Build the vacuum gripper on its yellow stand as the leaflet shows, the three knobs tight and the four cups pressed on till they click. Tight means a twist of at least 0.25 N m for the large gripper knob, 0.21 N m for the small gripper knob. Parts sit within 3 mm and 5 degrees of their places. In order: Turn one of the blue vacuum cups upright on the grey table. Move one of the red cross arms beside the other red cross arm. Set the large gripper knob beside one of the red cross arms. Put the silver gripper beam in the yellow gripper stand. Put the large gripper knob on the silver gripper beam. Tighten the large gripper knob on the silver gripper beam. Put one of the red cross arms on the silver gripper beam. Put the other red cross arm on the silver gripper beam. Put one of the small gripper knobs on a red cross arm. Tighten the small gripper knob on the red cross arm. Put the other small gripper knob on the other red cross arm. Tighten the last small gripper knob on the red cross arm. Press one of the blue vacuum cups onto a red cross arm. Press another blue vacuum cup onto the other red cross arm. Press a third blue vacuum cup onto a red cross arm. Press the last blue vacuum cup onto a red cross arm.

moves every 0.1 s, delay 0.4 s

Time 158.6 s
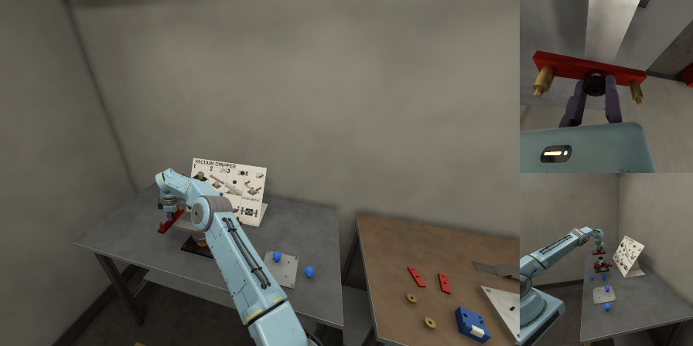C530 R397658418482598498517501401028e462601361

R495501503499547499500
R496501504500544499500
R497501504500541499500
R498501503500528499500
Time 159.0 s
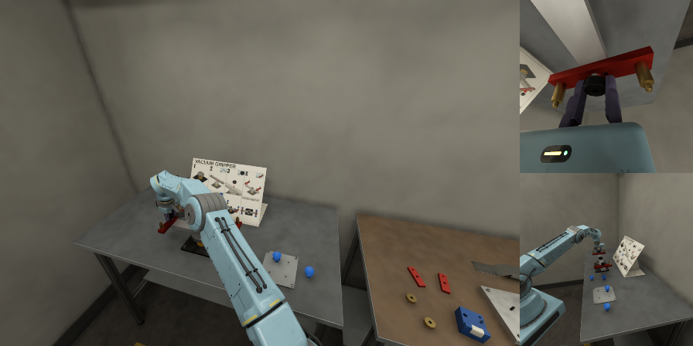C530 R394658419484598509454500411028e459596358

R499501501500512500500
hold
hold
R499501499499499499516
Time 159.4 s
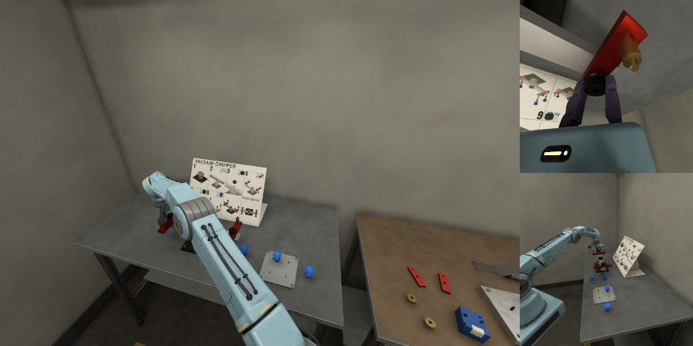C530 R393658421492598516410500456028e453598353

hold
R500500500500500500500
hold
hold
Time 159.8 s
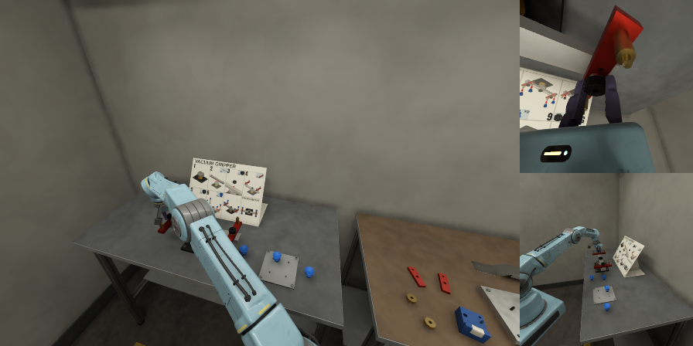C530 R393658421493598516408500461028e451599353

R497500499500497500500
R495499497500494500500
R496500496501484501500
R501500495503471503500
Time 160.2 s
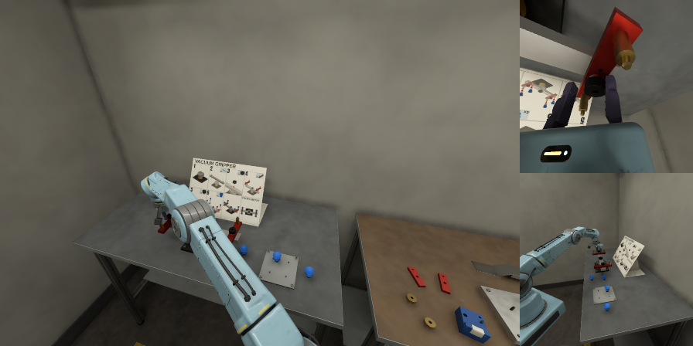C530 R393659420493599516408500460044e451600353

R505499495504461504500
R506498494504455506500
R506499494503454506500
R507499496502457506500
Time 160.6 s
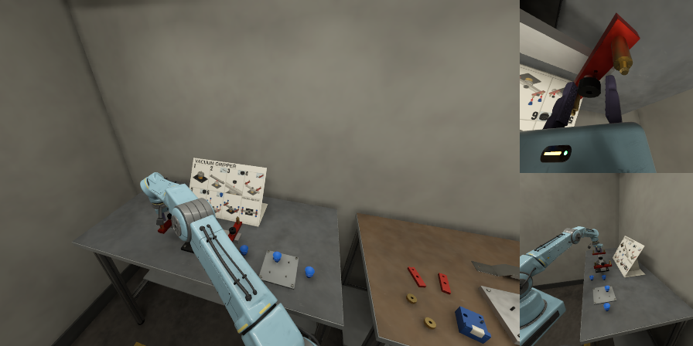C530 R392659419489598515417500444044e452599353

R507499498501460507500
R507500499500461507500
R507500500499464506500e514522517
R505500501499469504500e506526513
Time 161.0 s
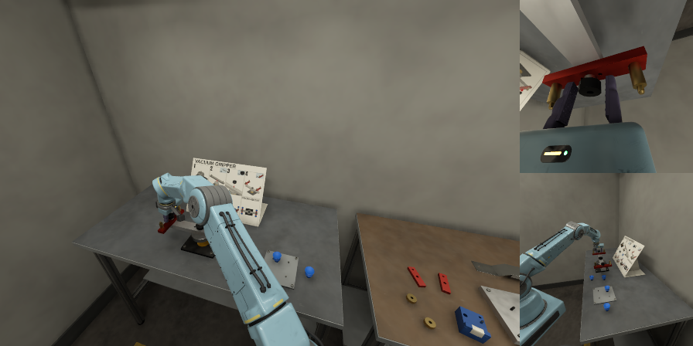C530 R394658417474596509469500405044e463589357

R503500506499479502500
R500500506499490501460
R499501502500496501460
R500500501500499500460
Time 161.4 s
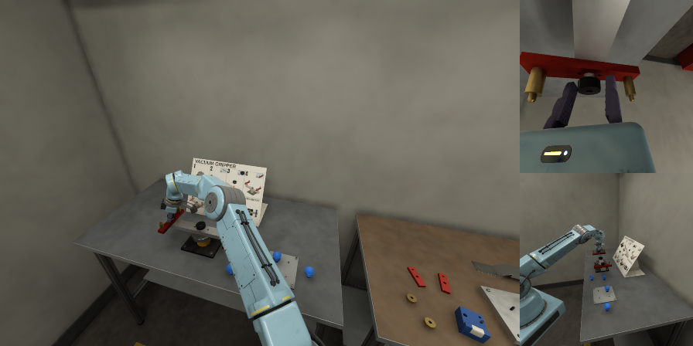C530 R397658416465593491526500403044e472595364

R500500500500500500466
hold
hold
R499500499500505500500
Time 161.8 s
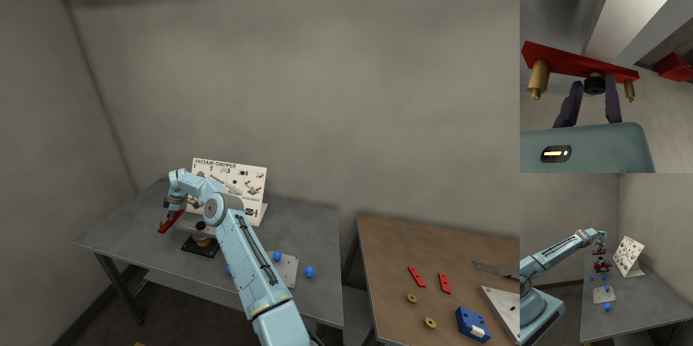C530 R397658418465593485540500408029e470602366

R496501499500519500500e502478494
R495501499500531500500e498465487
R494501500500537499500e490464480
R495501501500540499500e485469478
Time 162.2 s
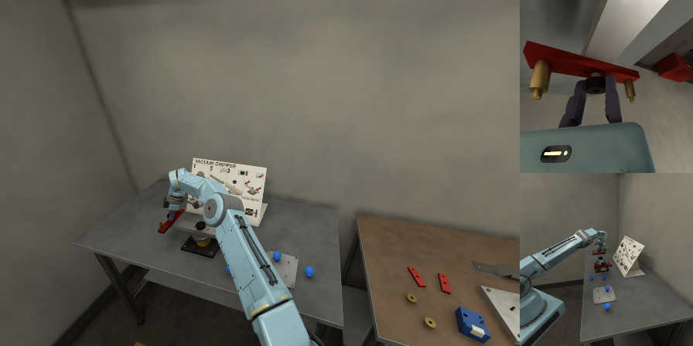C530 R397658418465593486539500408028e470603366

R495501502500541499500
R495501503500541499500
R496501503500541499500
R496501504500542499500
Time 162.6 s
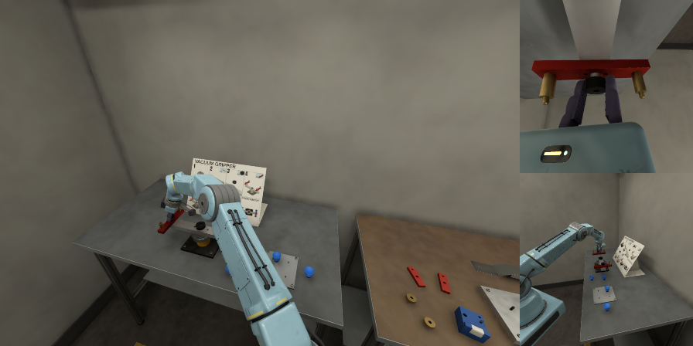C530 R395658418462593503492500400028e468591361

R497501505500542499500
R498501506500545499500
R499501506501547499500
R500501507501547499500
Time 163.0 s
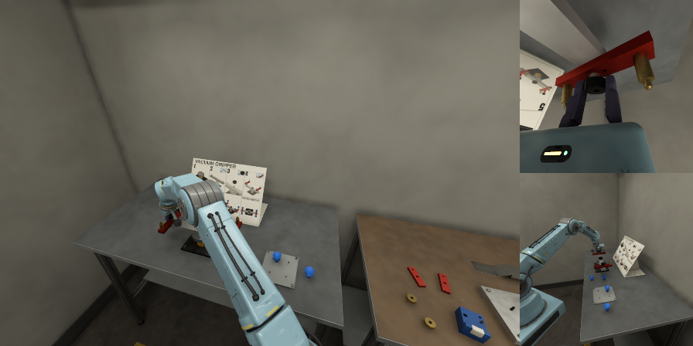C530 R394658420471593524436500423028e460583351

R501501506501544499500
R501501505501534499500
R500501503501518499500
R500501501
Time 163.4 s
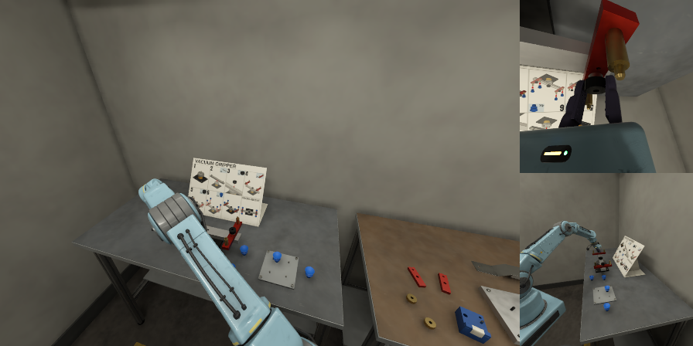C530 R393658422492593536402499482028e446587341

R500501501500501499500
hold
hold
hold
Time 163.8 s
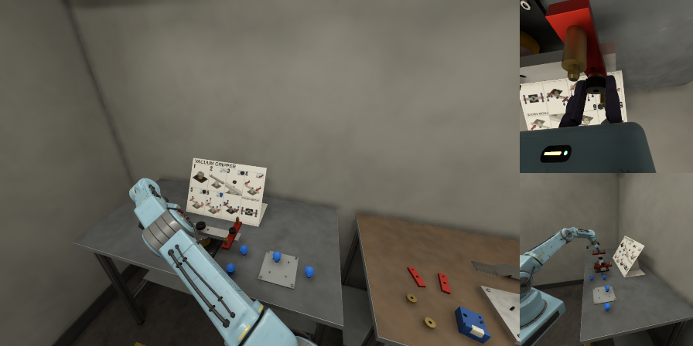C530 R393658423507593536402499521028e439600341

R500501500500500499516
hold
hold
hold
R498499500500498500500
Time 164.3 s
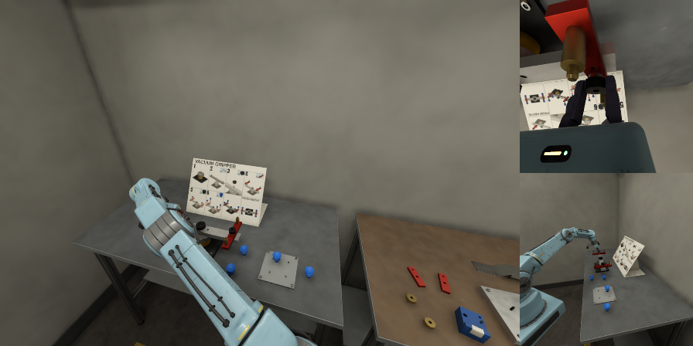C530 R393658423508593536402499522028e439601341

R495499501500495500500
R494499500500487500500
R496500496500473500500
R499499492500463501500
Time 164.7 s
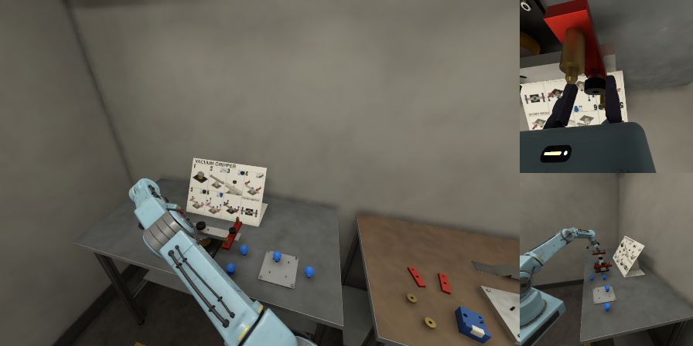C530 R393659423508593536402500522044e439602341

R501499491500458501500
R502500492499455500500
R503500492499455500500
R504500493500457501500
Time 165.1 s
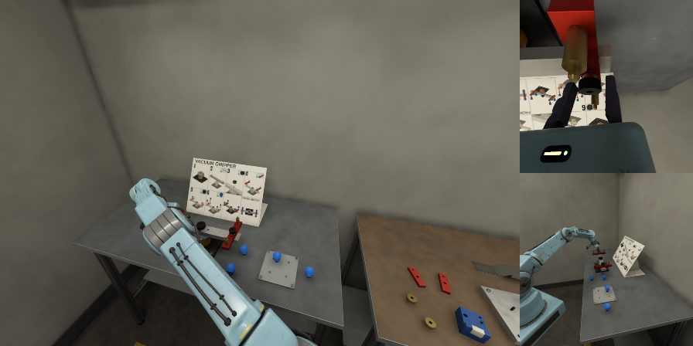C530 R391658423500593537400500500044e441597341

R505500494500457501500
R506500495499458500500
R507500497499459500500
R508500497499459501500
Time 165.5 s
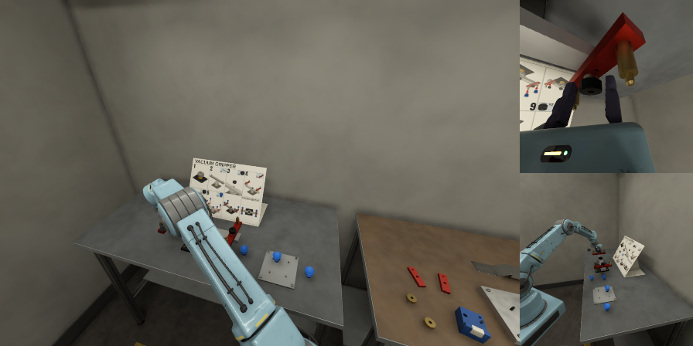C530 R392658419477593529421500439044e452584345

R508500499499460501500
R507500501499462500500e510530518
R504501504500474500500e503527513
R502501506500487501460
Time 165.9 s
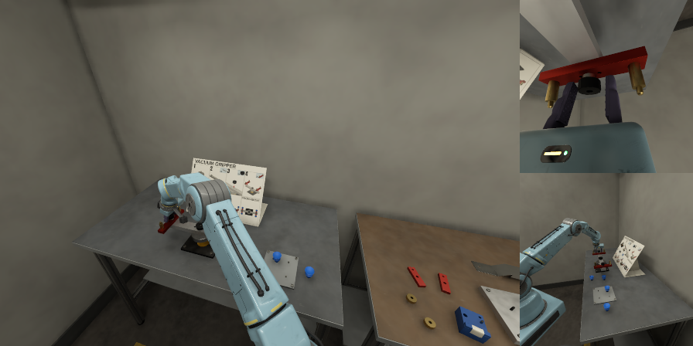C530 R394658417464593510474500404044e465584355

R500500503499495500460
R499501501499499500460
R499501500500500500468
hold
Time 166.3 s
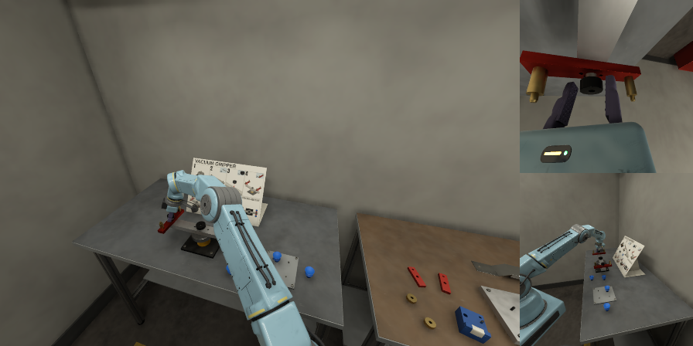C530 R397658417464593491526500403044e469595363

hold
R499501499500503500500
R497501499500517500500e499482493
R495502500500532500500
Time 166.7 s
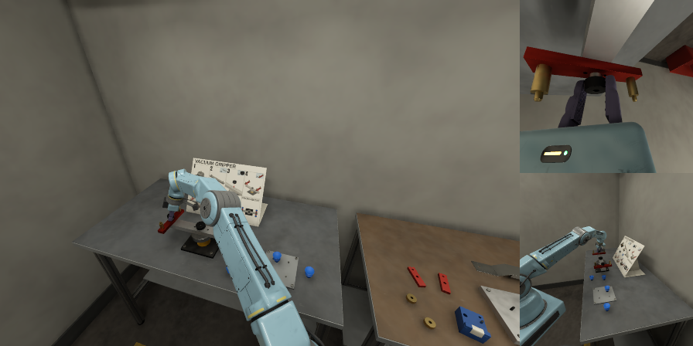C530 R397658418464593489530500405028e468598364

R495502501500538499500
R495502502500541499500e485475478
R495502502501541499500
R496502503500542499500
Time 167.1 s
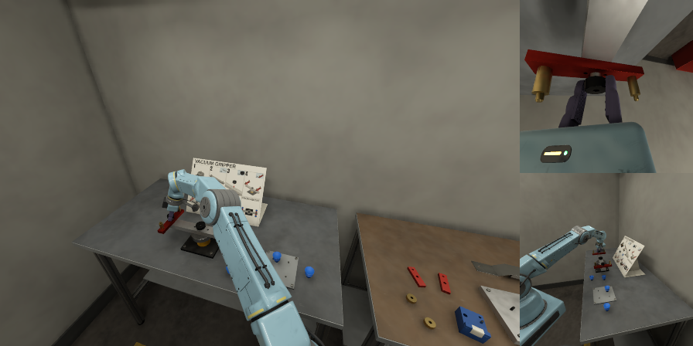C530 R396658418463593493519500402028e468595362

R496502504500541499500
R497502504500542499500
R498502505500543499500
R499502506500545499500
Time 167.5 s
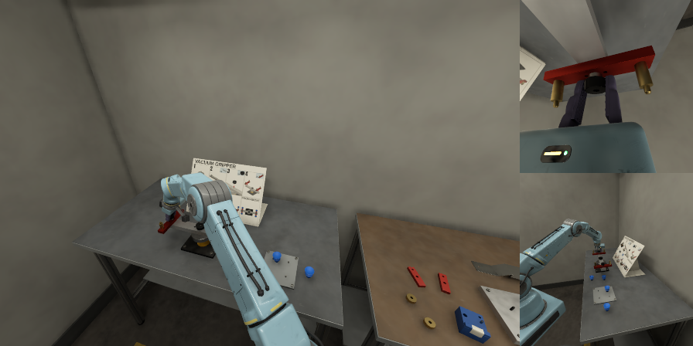C530 R394658419465592515460500408028e463584354

R500501506500547499500
R501501506500545499500
R501501505501540499500
R501501503501525499500
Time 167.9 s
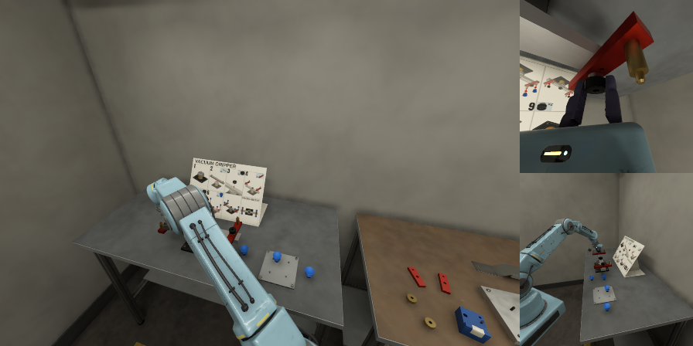C530 R393658421480593532414499450028e450584343

hold
R500501500500502499500
hold
hold
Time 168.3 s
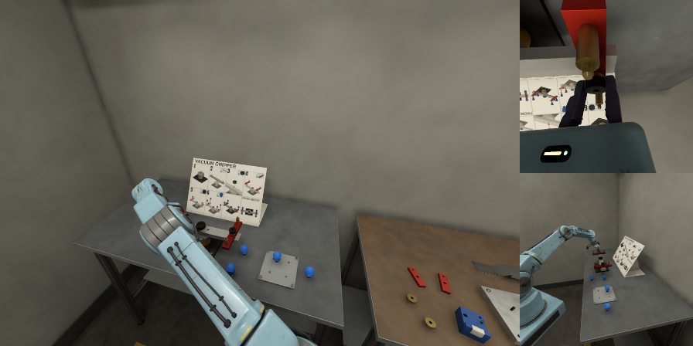C530 R393658423504593537401499513028e439598340

R500501500500500499516
hold
hold
hold
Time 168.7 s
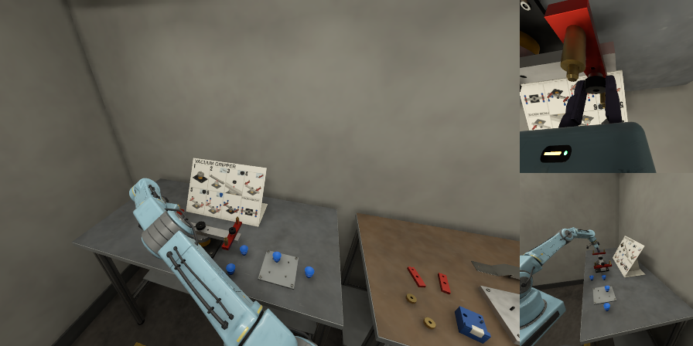C530 R393658423507593536402499522028e439601341

hold
R497499500500497500500
R494499500500492500500
R495500498500480500500
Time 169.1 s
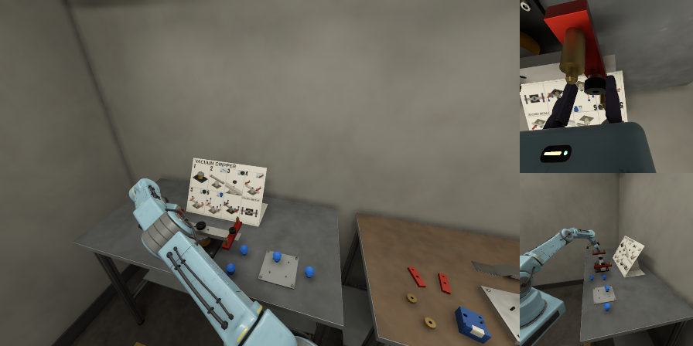C530 R393659423508593536402500522044e439602341

R497500495500467500500
R500499492500460501500
R501500492499457501500
R502500492499456500500
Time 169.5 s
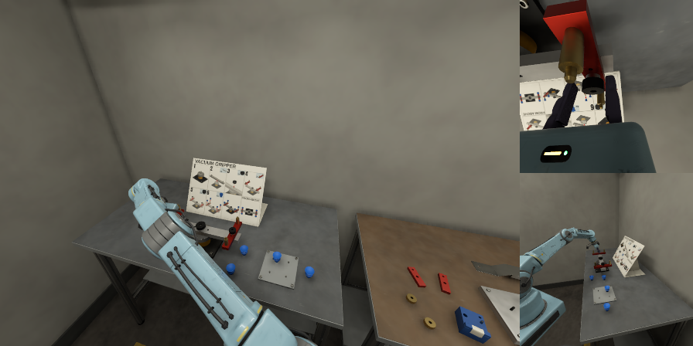C530 R392658423506593537401500516044e439602341

R504500492500456500500
R505500493500458501500
R506499494499458501500
R506500496499458500500
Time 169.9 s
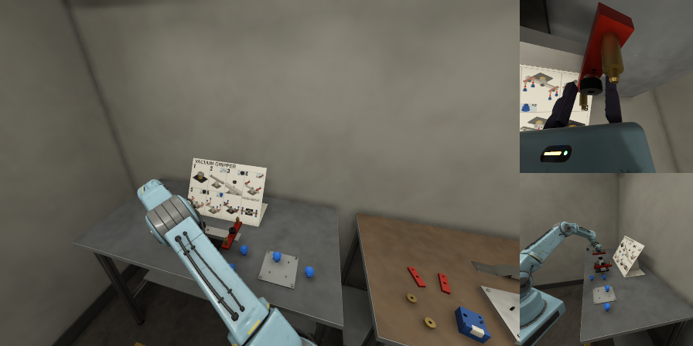C530 R391659420485593534408500460044e446587341

R507500497499459500500
R507501498499460501500
R508500500499460501500e515526521
R506500502500468500500e507528517
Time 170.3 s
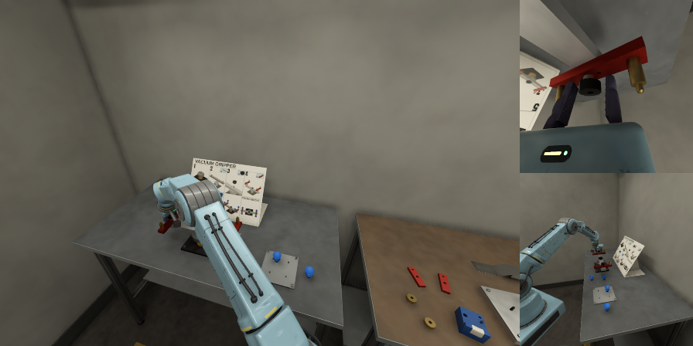C530 R393658417467593518452500412044e460582351

R503501506500480500500e498524509
R500500505499491500460e494516502
R499500502499497500460
R500501500500500500460
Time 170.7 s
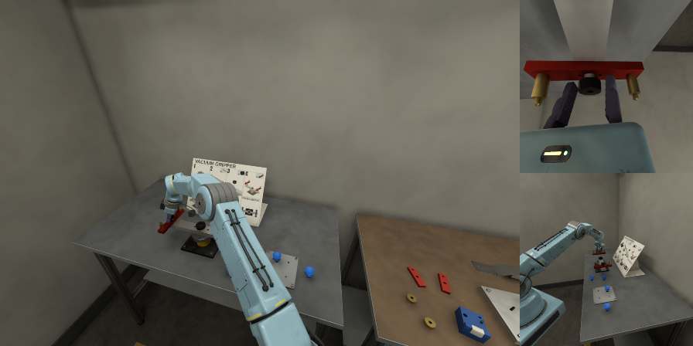C530 R396658416463593496511500401044e468590360

R500501500500500500468
R500501500500500500500
hold
R499501499500509500500
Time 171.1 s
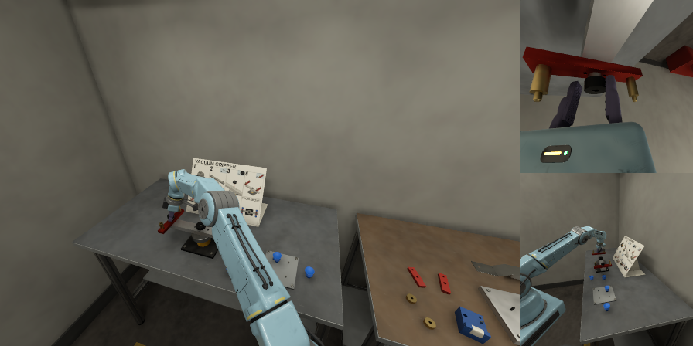C530 R397658418465593488530500405032e467598363

R497501500500524500500
R495502500500535500500
R495502501500539499500
R495502502500541499500e483478477
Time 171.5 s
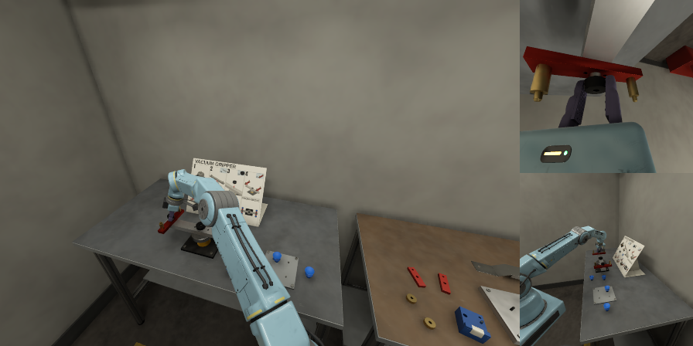C530 R397658418464593489530500405028e467598363

R496502503500542499500
R496502503500540499500
R497502504501542499500
R498502504501542499500
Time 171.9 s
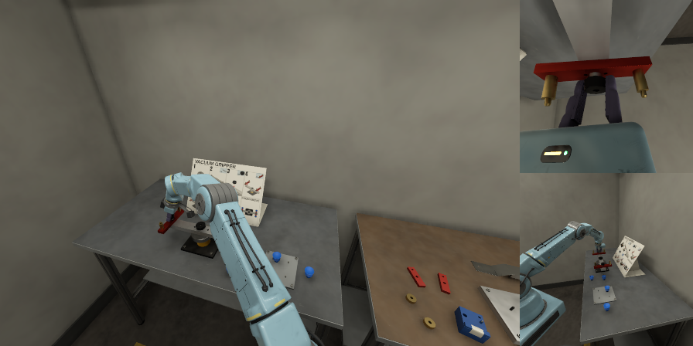C530 R395658418463593506485500401028e466588358

R498502505500543499500
R499501506500547499500
R500501506500547499500
R501501505501543499500
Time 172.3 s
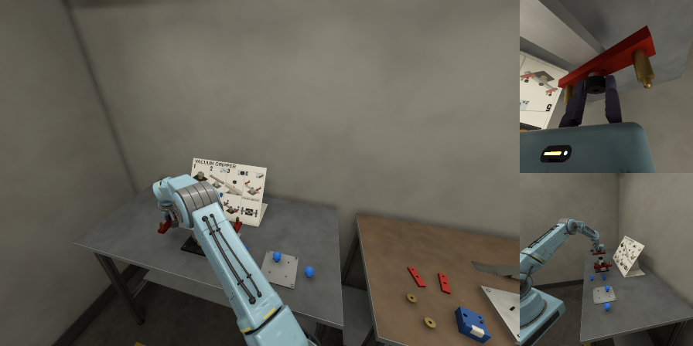C530 R393658420473593526429499429028e455583348

R501501504501535499500
R501501501501518499500
hold
R500501499500501499500
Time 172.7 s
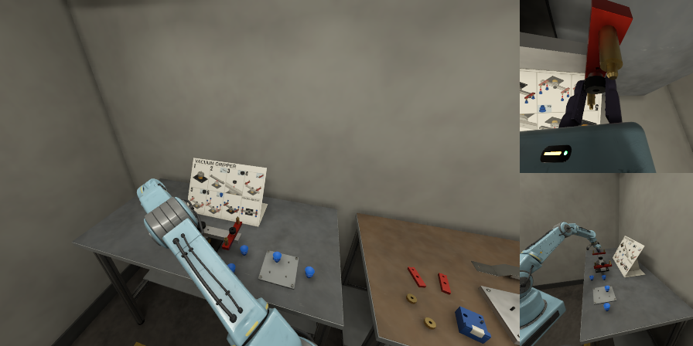C530 R393658422495593537401499490028e442591340

hold
hold
R500501499500500499516
hold
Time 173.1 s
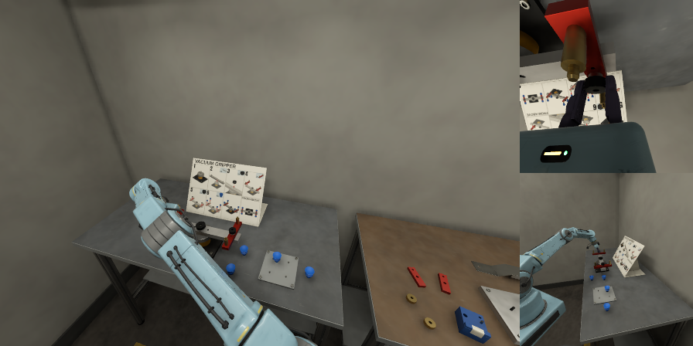C530 R393658423507593537402499521028e439601340

hold
hold
R499499500500499500500
R496499501500496500500
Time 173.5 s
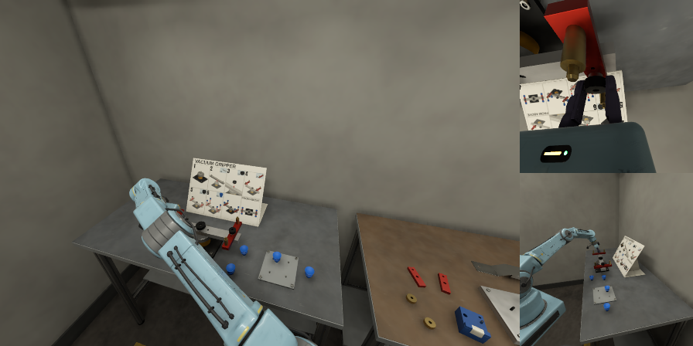C530 R393658423507593536402499521028e439601341

R494499500500488500500
R496500497500475500500
R498499493500464501500
R500500492499458501500
